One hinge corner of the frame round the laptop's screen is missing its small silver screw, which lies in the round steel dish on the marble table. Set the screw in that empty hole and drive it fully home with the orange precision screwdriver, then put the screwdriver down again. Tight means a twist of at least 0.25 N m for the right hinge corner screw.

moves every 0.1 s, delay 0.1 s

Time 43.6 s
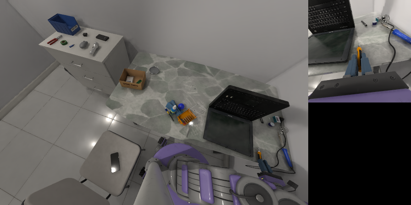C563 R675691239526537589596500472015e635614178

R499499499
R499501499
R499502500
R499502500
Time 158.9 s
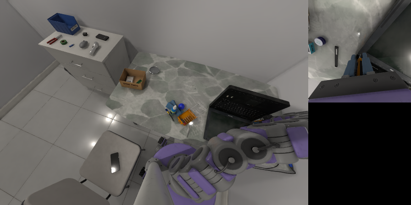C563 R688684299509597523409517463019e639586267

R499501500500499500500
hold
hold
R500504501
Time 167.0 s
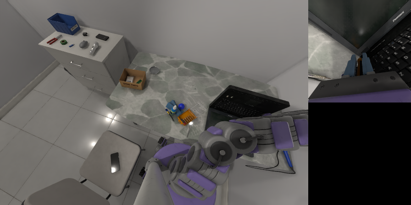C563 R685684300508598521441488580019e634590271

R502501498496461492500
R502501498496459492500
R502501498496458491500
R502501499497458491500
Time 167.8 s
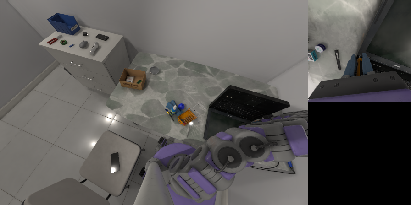C563 R688685299508597521404513476019e639586268

hold
hold
hold
hold
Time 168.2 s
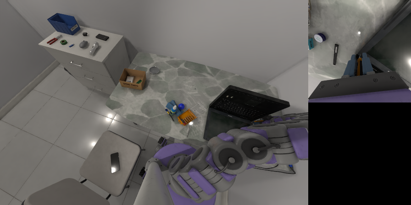C563 R688685299509597524411518459019e639586266

hold
R499504501
R499507501499503500500
R499507502499515504500
R498507502498528508500
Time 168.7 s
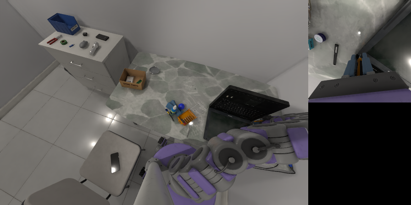C563 R688685299509597524410518460019e639586266

R497507502499536509500e495511514
R496507501501541509500
R496507502502543509500
R496507502503544509500
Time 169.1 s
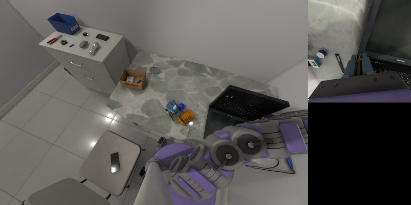C563 R687685299508598520400506507019e638588269

R496507502503543509500
R496507503503542509500
R497507503504540508500
R497507503504536507500
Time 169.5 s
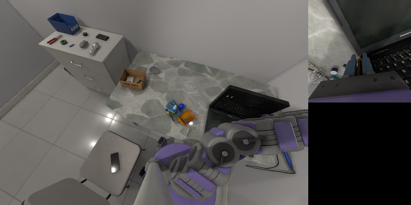C563 R686685300508598520423493563019e635589271

R498504502503522505500
R498501500501506503500
R499500499498488499500
R500500499496474495500
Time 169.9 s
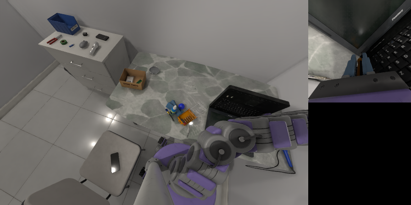C563 R685684300508597521446486583019e633590271

R501500498495465493500
R502500498496461492500
R502500498496459492500
R502500499497458492500
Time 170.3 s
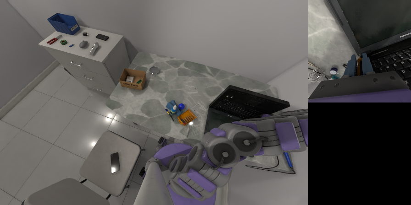C563 R686685299507598519413497549019e636588270

R502500499497458491500
R502500499497459491500
R502500500499462491500
R502501500501467491500
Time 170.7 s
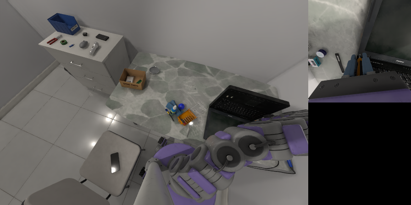C563 R687685299508598520401510489019e638586269

R501500499501480494500
R499500500500493497500
hold
R499500500
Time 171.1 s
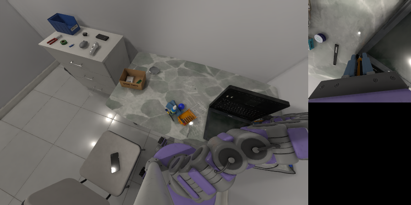C563 R688685299509597524410519460019e638586266

hold
R500501500
R500504501
R500506501499502501500
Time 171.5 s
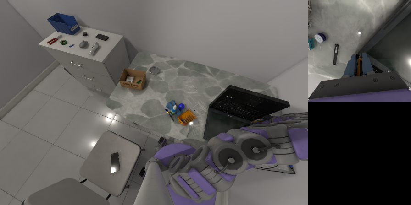C563 R688685299510597524411519459019e638586266

R499507502499514504500
R498507502498528508500
R497507502500537509500
R496507501501541509500e494510509
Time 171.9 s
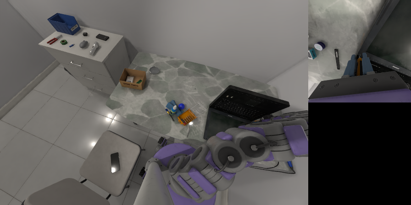C563 R688685299508598520402511484019e639587268

R496507501502543509500e493511509
R496507502503544509500
R496507502503543509500
R497507503503542509500
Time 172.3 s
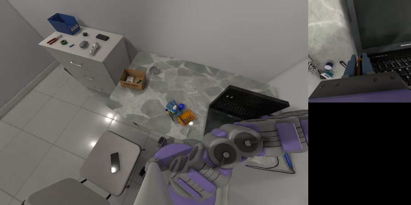C563 R687685299508598520410498544019e636588270

R497507503504540509500
R497507503504535508500
R498504502503522505500
R498502500501507502500
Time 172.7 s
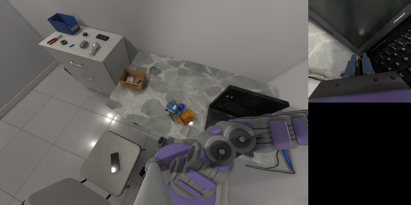C563 R686685300508597521445487583019e634590271

R499501499498488498500
R500501498495473495500
R501501498495465493500
R502501498496462493500
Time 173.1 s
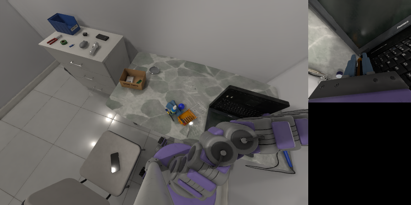C563 R686685299508598520426492567019e634589271

R502501498496459492500
R502501499496458491500
R502501499496458491500
R502501499497459492500
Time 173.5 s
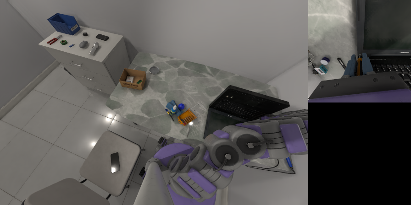C563 R687685299508598519401506513019e637587269

R502501500499462491500
R502501499501467491500
R501501500500479494500
hold
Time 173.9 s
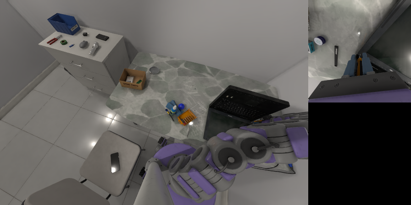C563 R688685299509597524409518462019e639586266

hold
hold
R500504500
R500507501500502500500
R499507501499514504500
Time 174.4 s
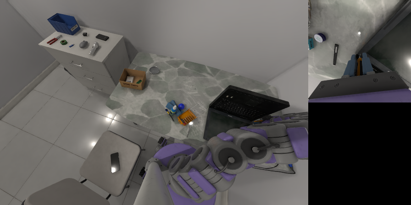C563 R688685299509597524411518459019e639586266

R498507502498528508500
R497507502499537509500
R496507501501541509500e494511510
R496507501502543509500
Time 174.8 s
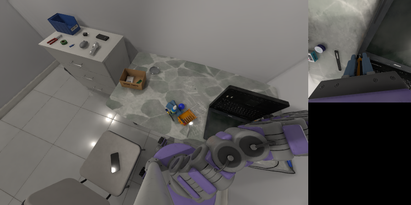C563 R688685299508598520401510491019e639587269

R496507502503544509500
R496507502503543509500
R497507502503542510500
R497507503503540509500
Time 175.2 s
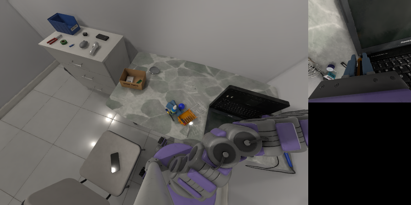C563 R686685299508598520414497551019e636589270

R497507503504536507500
R498507502503522505500
hold
R499507501500503501500
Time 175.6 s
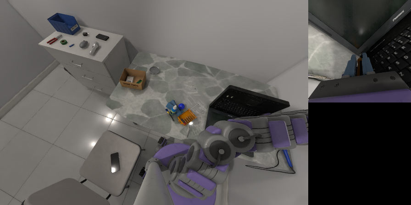C563 R686684300508597521447486583019e634591271

hold
hold
R499504501
R499501500499499501500
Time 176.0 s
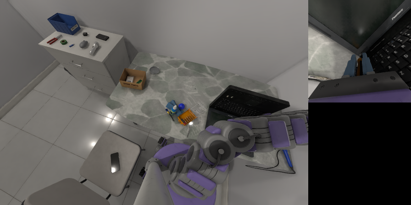C563 R686684300509597521448486584019e633591271

R500501499497487498500
R500501499496473495500
R501501498496465493500
R502501498496461493500
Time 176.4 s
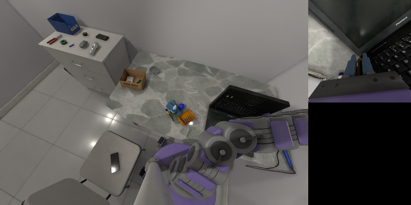C563 R686684300508598520431491572019e634589271

R502501498496459492500
R502501499496458491500
R502501499497458491500
R503501500497459492500
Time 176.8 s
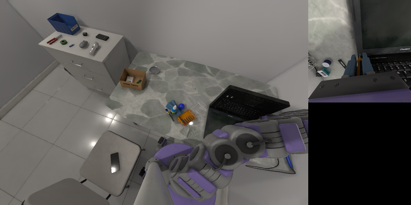C563 R687684299508598519402504521019e637587269

R503501500499461491500
R502501499501466491500
R501501499501479494500
hold
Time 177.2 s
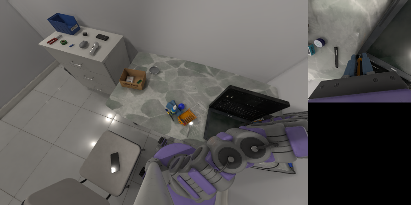C563 R688684299509597523408517465019e639586266

R499501500499499499500
hold
hold
R500504501
